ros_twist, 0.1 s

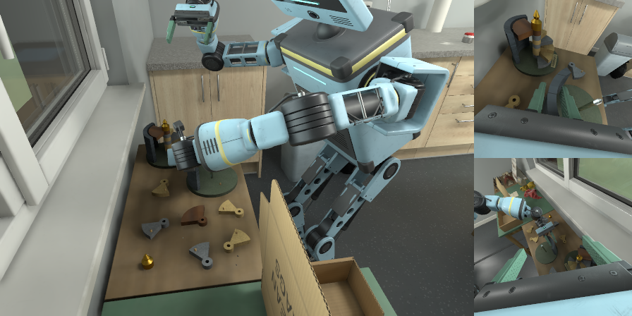R 488 -208 408, 46 67 -58, 82 -57 0, 110. L 566 -32 97, -19 -79 -58, -97 24 -1, 29. Base. Camera 752 765 639, -34 -76 -56, -91 41 0

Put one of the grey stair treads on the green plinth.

right_twist: {linear: {x: 0.000, y: 0.000, z: 0.000}, angular: {x: 0.00, y: 0.00, z: 0.00}}
right_gripper: {position: 0.110}
left_twist: {linear: {x: -0.007, y: 0.004, z: 0.028}, angular: {x: 0.00, y: 0.00, z: 0.00}}
left_gripper: {position: 0.029}
cmd_vel: {linear: {x: 0.000, y: 0.000}, angular: {z: 0.00}}
